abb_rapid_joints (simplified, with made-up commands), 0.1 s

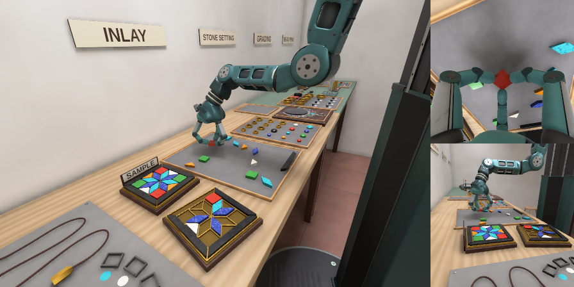R joints 27 5 84 33 -66 122, 434 -124 39, -1 -1 -100, -92 -40 1, 30, tips 0 -23 136, 21 12 137, -20 12 136. Torso joints 811. Base. Camera 226 534 352, 27 -87 -41, -96 -27 -5
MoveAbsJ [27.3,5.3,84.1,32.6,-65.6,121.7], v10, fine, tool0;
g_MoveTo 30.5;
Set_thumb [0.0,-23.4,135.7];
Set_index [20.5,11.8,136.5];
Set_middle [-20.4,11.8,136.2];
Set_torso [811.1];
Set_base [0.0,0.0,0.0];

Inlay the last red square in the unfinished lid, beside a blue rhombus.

MoveAbsJ [20.2,0.4,92.1,30.7,-67.6,125.8], v400, fine, tool0;
g_MoveTo 15.5;
Set_thumb [0.0,-18.0,132.1];
Set_index [9.9,6.0,129.6];
Set_middle [-10.5,5.8,130.3];
Set_base [-0.3,0.0,0.0];
